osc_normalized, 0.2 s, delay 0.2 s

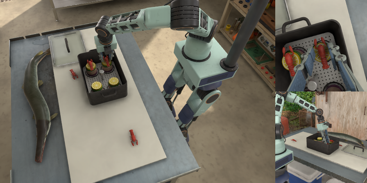R 475 -155 114, 0 -33 -94, -100 1 0, 34. Base. Camera 608 697 957, -21 -56 -81, -94 33 1

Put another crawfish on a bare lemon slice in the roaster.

[0.049, -0.008, 0.201, 0.000, 0.000, 0.000, 0.50, 0.000, 0.000, 0.000]
